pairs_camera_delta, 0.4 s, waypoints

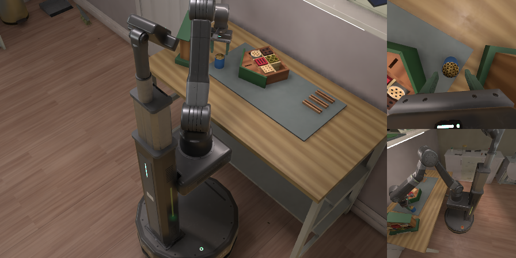R 131 -392 2055, 1 66 75, -97 -19 17, 65. Base. Camera 1387, 0 -66 -75

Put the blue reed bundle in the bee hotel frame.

position x=+2 y=+19 z=+19 rotation rx=+0.0 ry=-0.1 rz=+0.0 | base forward=+0 left=+0 turn_left=+0.0
